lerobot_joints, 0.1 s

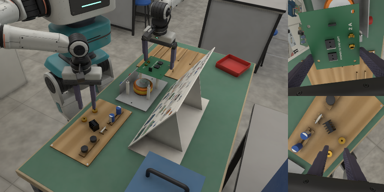R joints 107 55 -115 119 -87 75 -74, 392 -236 70, 0 0 -100, -70 -72 0, 40. L joints 94 31 -93 104 93 -99 -2, 422 151 116, -5 18 -98, -96 -26 0, 122. Torso joints 387. Base. Camera 973 -582 686, -49 58 -65, 73 68 5
{"right_j1.pos": 106.6, "right_j2.pos": 55.0, "right_j3.pos": -115.2, "right_j4.pos": 119.4, "right_j5.pos": -87.1, "right_j6.pos": 75.2, "right_j7.pos": -73.9, "right_grip.pos": 31, "left_j1.pos": 94.4, "left_j2.pos": 31.3, "left_j3.pos": -92.7, "left_j4.pos": 104.0, "left_j5.pos": 93.0, "left_j6.pos": -99.2, "left_j7.pos": -2.2, "left_grip.pos": 95, "t1.pos": 387.3, "forward.pos": 0.0, "left.pos": 0.0, "turn_left.pos": 0.0}

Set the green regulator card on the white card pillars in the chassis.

{"right_j1.pos": 106.6, "right_j2.pos": 54.7, "right_j3.pos": -115.3, "right_j4.pos": 119.2, "right_j5.pos": -87.2, "right_j6.pos": 75.4, "right_j7.pos": -73.8, "right_grip.pos": 31, "left_j1.pos": 96.0, "left_j2.pos": 22.7, "left_j3.pos": -92.8, "left_j4.pos": 100.1, "left_j5.pos": 95.7, "left_j6.pos": -98.6, "left_j7.pos": 1.9, "left_grip.pos": 88, "t1.pos": 384.0, "forward.pos": -0.1, "left.pos": 0.0, "turn_left.pos": 0.0}
